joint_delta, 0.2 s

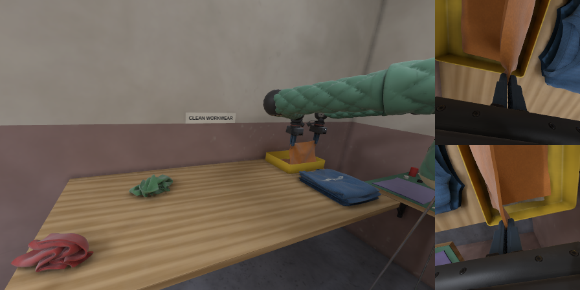R joints 82 45 -96 83 85 -77 -51, 892 -327 193, 0 0 -100, 100 0 0, 3. L joints 80 14 -94 74 82 -81 -29, 878 -85 194, 0 0 -100, -100 0 0, 4. Torso joints 834. Base. Camera -82 925 531, 87 -40 -28, -40 -91 7

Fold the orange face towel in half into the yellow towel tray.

R496483499468502506486498 L495490501468498505480498 B500500500
